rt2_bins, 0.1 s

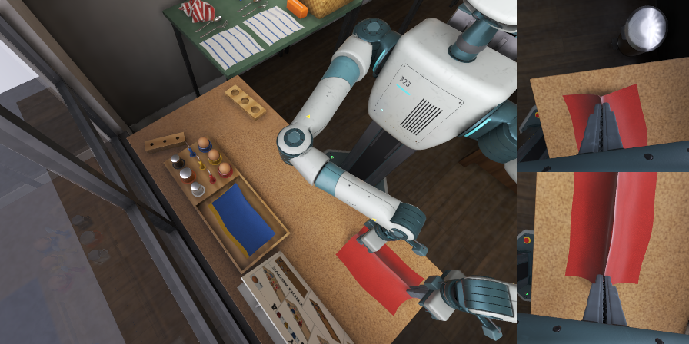R 446 203 66, 1 0 -100, 100 -2 1, 2. L 446 407 66, 0 -1 -100, 100 -1 0, 2. Base. Camera 798 84 892, -27 -33 -91, -77 64 -1

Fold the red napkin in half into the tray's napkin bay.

0 128 128 136 128 129 128 248 128 128 136 128 128 128 248 128 128 128
